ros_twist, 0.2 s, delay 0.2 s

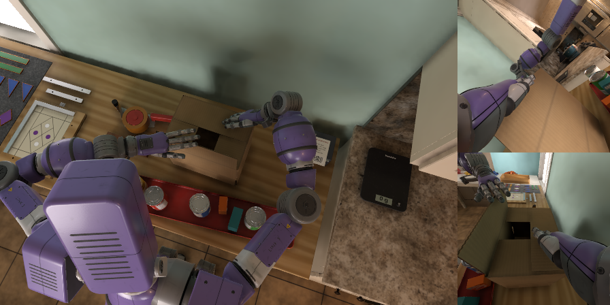R 529 -126 262, -46 -6 -88, 37 90 -25, 29, tips 56 104 74, 27 143 97, 4 152 105, -18 145 97. L 423 84 270, 43 -42 -80, -29 77 -57, 29, tips 56 -104 74, 27 -146 94, 4 -151 105, -18 -145 98. Base. Camera 134 -188 1219, 33 10 -94, 31 -95 1

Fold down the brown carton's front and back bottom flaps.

right_twist: {linear: {x: -0.002, y: 0.001, z: -0.002}, angular: {x: 0.00, y: 0.00, z: 0.00}}
right_gripper: {position: 0.030}
right_thumb: {thumb_x: 0.000, thumb_y: 0.000, thumb_z: 0.000}
right_index: {index_x: 0.000, index_y: 0.000, index_z: 0.000}
right_middle: {middle_x: 0.003, middle_y: 0.008, middle_z: -0.011}
right_ring: {ring_x: 0.000, ring_y: 0.000, ring_z: 0.000}
left_twist: {linear: {x: 0.063, y: -0.003, z: -0.018}, angular: {x: 0.02, y: 0.07, z: 0.03}}
left_gripper: {position: 0.028}
left_thumb: {thumb_x: 0.000, thumb_y: 0.000, thumb_z: 0.000}
left_index: {index_x: 0.000, index_y: 0.000, index_z: 0.000}
left_middle: {middle_x: 0.000, middle_y: 0.000, middle_z: 0.000}
left_ring: {ring_x: 0.000, ring_y: 0.000, ring_z: 0.000}
cmd_vel: {linear: {x: 0.000, y: 0.000}, angular: {z: 0.00}}
